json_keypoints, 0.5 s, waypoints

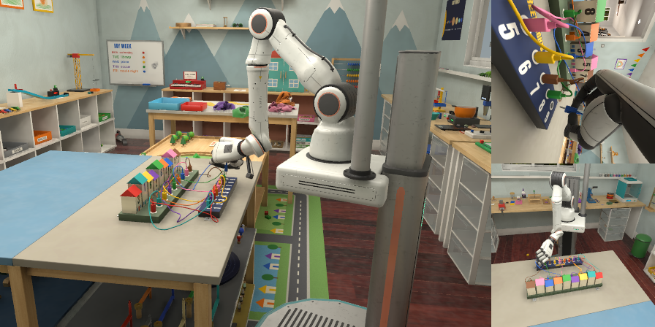R 549 -173 832, 33 -74 -59, 94 33 11, 0, tips 24 52 153, 26 81 156, 9 64 89, -14 60 80, -31 60 72. Base. Camera -274 1303 1338, 43 -86 -28, -89 -45 2
{"arm": {"points": [509.7, -84.2, 903.2, 539.5, -176.2, 831.4, 558.2, -169.7, 833.6], "thumb": [24.1, 52.4, 153.3], "index": [26.4, 80.7, 155.8], "middle": [9.3, 64.0, 88.8], "ring": [-14.2, 60.4, 79.9], "little": [-31.3, 59.6, 72.5]}, "base": [0.0, 0.0, 0.000]}

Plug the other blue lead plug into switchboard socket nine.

{"arm": {"points": [510.0, -82.8, 897.6, 539.8, -175.3, 826.5, 558.6, -168.7, 828.6], "thumb": [25.4, 61.3, 149.6], "index": [27.8, 71.4, 150.8], "middle": [9.3, 64.0, 88.7], "ring": [-14.4, 60.7, 79.8], "little": [-30.8, 59.5, 72.4]}, "base": [-0.1, -0.1, 0.000]}
